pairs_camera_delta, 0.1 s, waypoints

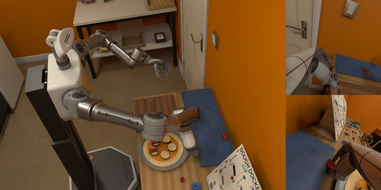R 286 313 1517, 29 67 68, 9 69 -72, 13, tips 15 30 134, 16 72 135, 7 47 78, -11 43 70. L 147 -127 1816, 40 92 -7, -90 37 -23, 17, tips 16 -27 123, 18 -74 124, 7 -47 80, -11 -43 71. Base. Camera 1330, -12 -71 -70

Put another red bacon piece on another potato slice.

R: position x=+0 y=-1 z=+0 rotation rx=-0.1 ry=+0.3 rz=-0.3 grip=-1 thumb thumb_x=+0 thumb_y=+0 thumb_z=+0 index index_x=+0 index_y=+0 index_z=-1 middle middle_x=+0 middle_y=+0 middle_z=+0 ring ring_x=+0 ring_y=+0 ring_z=+0 | L: position x=+1 y=+0 z=+0 rotation rx=+0.2 ry=-0.1 rz=+0.1 grip=-1 thumb thumb_x=+0 thumb_y=+0 thumb_z=+0 index index_x=-1 index_y=+0 index_z=+0 middle middle_x=+0 middle_y=+0 middle_z=-1 ring ring_x=+0 ring_y=+0 ring_z=+0 | base forward=+0 left=-1 turn_left=+0.0
